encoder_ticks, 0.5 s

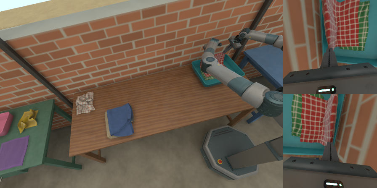R joints 77 18 -80 53 -105 68 -59, 851 -138 165, 27 15 -95, 96 3 28, 3. L joints 80 17 -89 59 -105 66 -40, 834 101 167, 30 -11 -95, -95 -11 -29, 3. Torso joints 795. Base. Camera -113 903 1198, 56 -4 -83, -23 -97 -11
2923,2251,1135,2648,851,2827,1381,3,2957,2240,1040,2721,852,2803,1592,3,795,0,0,2048

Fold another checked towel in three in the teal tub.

2870,2327,1108,2820,767,2763,1495,3,2917,2295,1001,2886,731,2758,1760,4,795,0,0,2048
